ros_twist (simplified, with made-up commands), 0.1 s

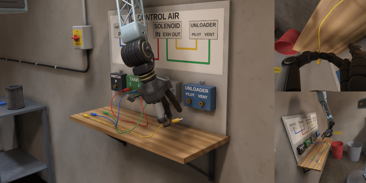R 461 -461 81, 26 -31 -92, 94 31 16, 0, tips 0 -14 158, 30 97 176, 0 7 160, -30 96 176. Camera -527 -886 433, 85 48 -21, 48 -88 -3

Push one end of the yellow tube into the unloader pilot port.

twist: {linear: {x: 0.074, y: 0.026, z: 0.079}, angular: {x: -0.02, y: 0.08, z: 1.02}}
gripper: {position: 0.000}
thumb: {thumb_x: 0.000, thumb_y: 0.000, thumb_z: 0.000}
index: {index_x: 0.000, index_y: 0.000, index_z: 0.000}
middle: {middle_x: 0.000, middle_y: 0.000, middle_z: 0.000}
ring: {ring_x: 0.000, ring_y: 0.000, ring_z: 0.000}
